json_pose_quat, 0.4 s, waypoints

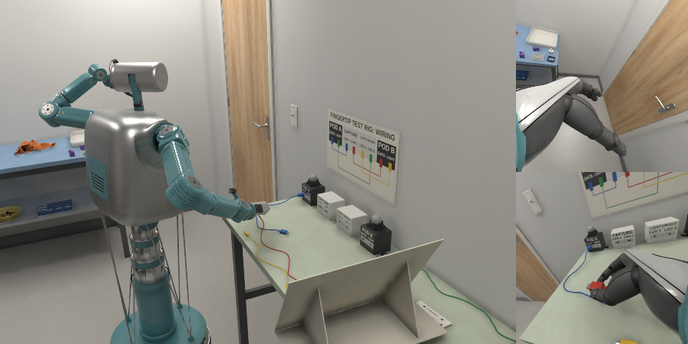R 330 -363 77, 37 75 -55, 90 -45 0, 6, tips 16 33 124, 15 63 125, 7 45 64. L 280 458 484, 72 -46 -52, -33 -88 33, 96, tips 15 12 123, 21 -106 124, 4 -106 125. Base. Camera -715 -1604 849, 61 71 -35, 75 -66 -4
{"right": {"position": [0.330, -0.363, 0.077], "rotation": [0.250, -0.749, -0.463, -0.403], "gripper": 0.006, "thumb": [0.016, 0.033, 0.124], "index": [0.015, 0.063, 0.125], "middle": [0.007, 0.045, 0.064]}, "left": {"position": [0.280, 0.458, 0.484], "rotation": [0.228, 0.868, -0.077, 0.434], "gripper": 0.096, "thumb": [0.015, 0.012, 0.123], "index": [0.021, -0.106, 0.124], "middle": [0.004, -0.106, 0.125]}, "base": [0.000, 0.000, 0.000]}

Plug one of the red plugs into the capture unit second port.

{"right": {"position": [0.366, -0.427, 0.122], "rotation": [0.187, -0.812, -0.347, -0.431], "gripper": 0.000, "thumb": [0.016, 0.040, 0.122], "index": [0.017, 0.054, 0.122]}, "left": {"position": [0.280, 0.459, 0.484], "rotation": [0.226, 0.869, -0.078, 0.433]}, "base": [0.000, -0.001, 0.000]}
